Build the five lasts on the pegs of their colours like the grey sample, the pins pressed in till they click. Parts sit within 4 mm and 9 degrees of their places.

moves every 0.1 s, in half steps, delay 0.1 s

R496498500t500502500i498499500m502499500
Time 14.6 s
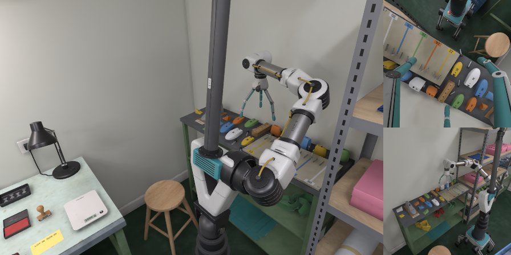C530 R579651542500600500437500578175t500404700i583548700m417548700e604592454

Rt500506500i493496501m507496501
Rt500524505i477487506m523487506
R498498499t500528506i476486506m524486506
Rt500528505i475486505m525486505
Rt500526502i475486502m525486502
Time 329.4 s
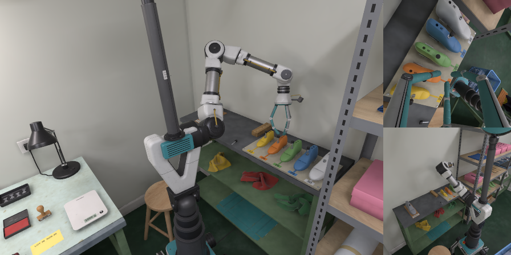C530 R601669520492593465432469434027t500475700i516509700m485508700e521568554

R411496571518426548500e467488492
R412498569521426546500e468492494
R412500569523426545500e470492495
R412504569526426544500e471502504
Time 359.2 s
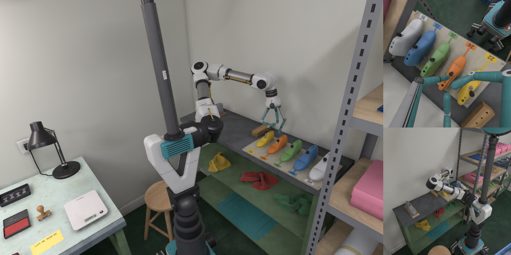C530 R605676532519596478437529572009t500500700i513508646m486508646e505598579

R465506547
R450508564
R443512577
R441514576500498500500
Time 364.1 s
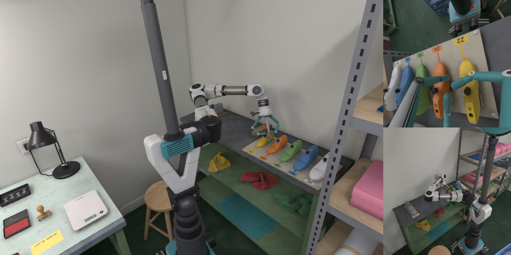C530 R594695534507589455513544589009t500500700i513508646m486508646e499634588

R500534496
R502522494
R503510493
R504502491
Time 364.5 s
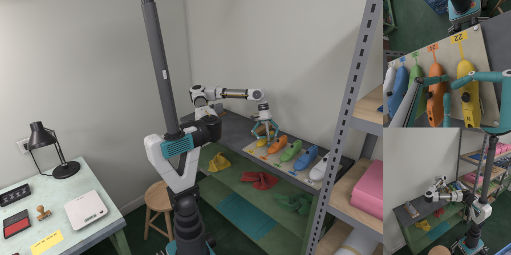C530 R594700534507589455513544589009t500500700i513508646m486508646e499635588

hold
R499492497
R497486501
R497470501
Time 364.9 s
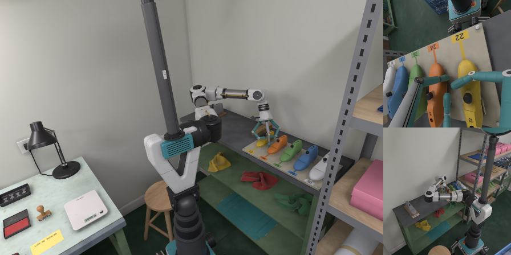C530 R595700533507589455513544589009t500500700i513508646m486508646e499635588

R496452500
R497436501
R496430499
R498436499
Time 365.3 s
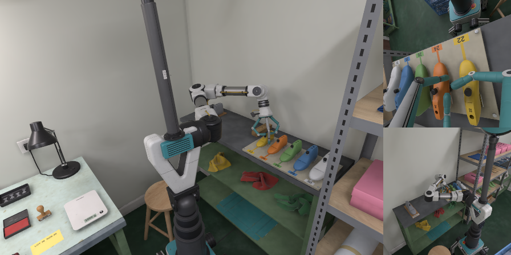C530 R594692534507589455512544589009t500500700i513508646m486508646e499632588

R499448497
R499466497
hold
hold
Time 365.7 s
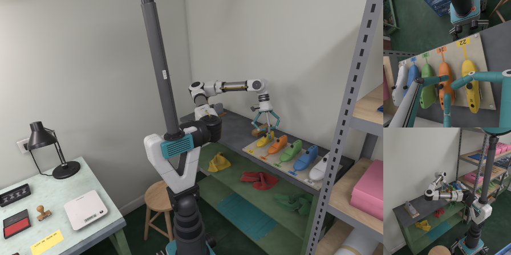C530 R594685534507589455513544589009t500500700i513508646m486508646e499630587

R499496497
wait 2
R492488493
R484478485
R471456476
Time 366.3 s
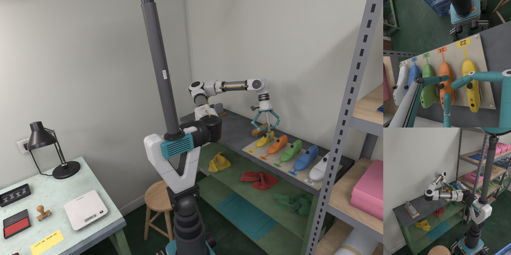C530 R593684533507589455512544589009t500500700i513508646m486508646e499629587

R460438465
R450424457e472462489
R446420456e468460488
R454432463e474470490
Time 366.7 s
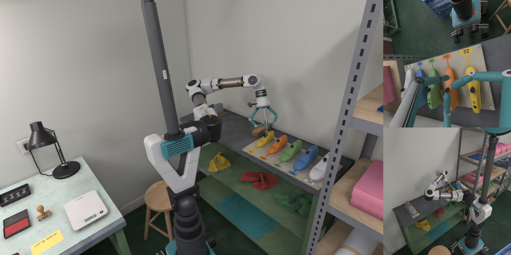C530 R587674528508589456512543589009t500500700i513508646m486508646e494624586

R466448470
R479470481
hold
R496492494
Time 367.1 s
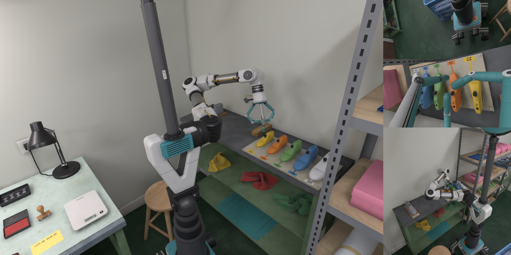C530 R582668525508589455512543589009t500500700i513508646m486508646e491621585

hold
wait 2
Rt500499501i501500501
Rt500486504i506503515m495503515
Rt500457508i525514541m476514541
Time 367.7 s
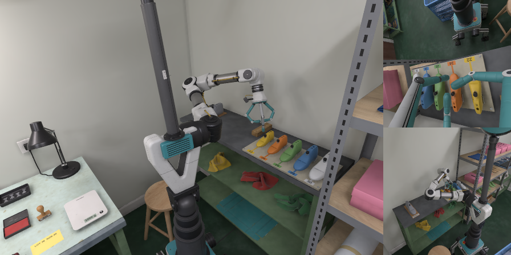C530 R582668525507589455512544589009t500499700i514508647m486508647e491621585

Rt500429505i551530550m449530550
Rt500427497i560535534m440535534
Ri541524512
Rt500475493
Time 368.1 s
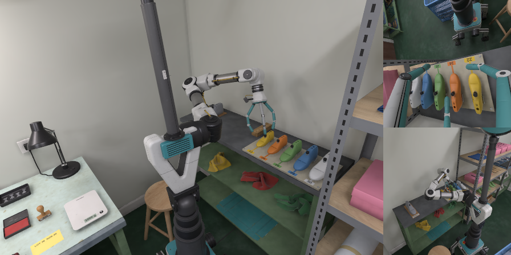C530 R582668525507589455512544589155t500419704i574543700m426543700e491621585

Ri504503500m496502500
hold
hold
hold
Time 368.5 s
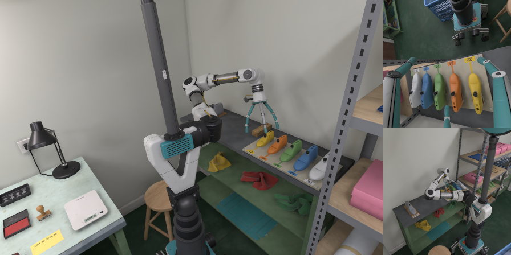C530 R582668525507589455513544589175t500404700i583548700m417548700e491621585

hold
hold
hold
hold
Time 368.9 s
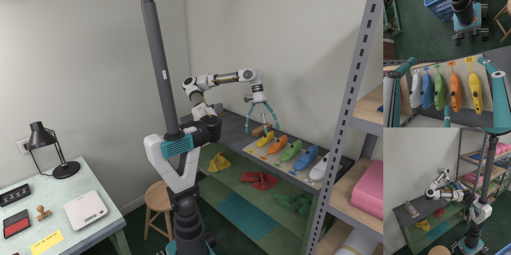C530 R582668525507589455513544589175t500404700i583548700m417548700e491621585

hold
hold
hold
hold
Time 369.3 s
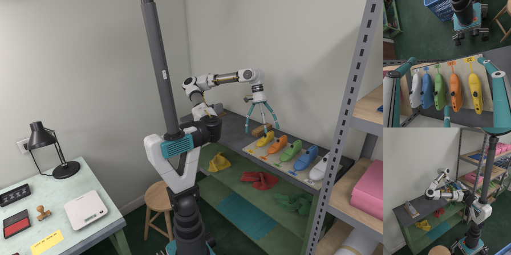C530 R582668525507589455513544589175t500404700i583548700m417548700e491621585

done
